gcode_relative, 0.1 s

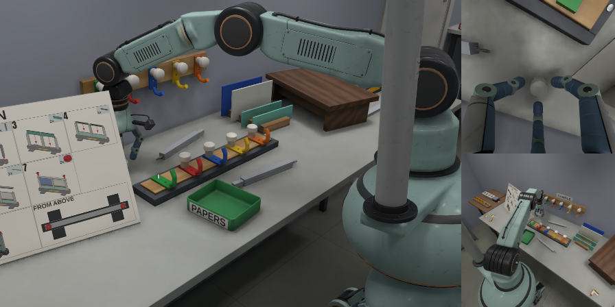R 607 282 42, -1 -1 -100, 8 100 -1, 50, tips 0 -33 146, 29 16 146, -29 17 146. Base. Camera -363 905 662, 60 -65 -47, -72 -69 4

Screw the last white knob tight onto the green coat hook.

G91 G1 X-0.1 Y-0.2 Z-0.5 A0.0 B0.0 C0.0 S50.5
